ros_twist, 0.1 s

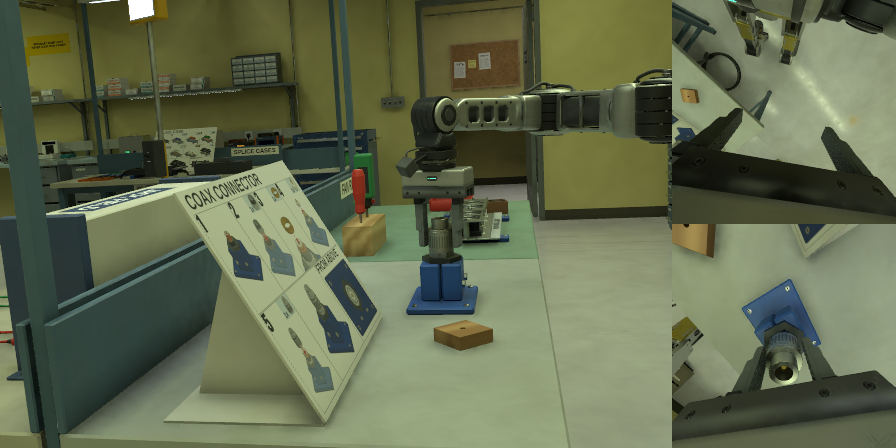R 312 -460 111, 0 0 -100, 62 -79 0, 49. L 246 133 379, 0 0 -100, 0 100 0, 110. Camera 954 638 347, -38 -91 -15, -92 39 -7

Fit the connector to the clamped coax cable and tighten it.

right_twist: {linear: {x: 0.000, y: 0.000, z: 0.000}, angular: {x: 0.00, y: 0.00, z: 1.61}}
right_gripper: {position: 0.049}
left_twist: {linear: {x: 0.000, y: 0.000, z: 0.000}, angular: {x: 0.00, y: 0.00, z: 0.00}}
left_gripper: {position: 0.110}
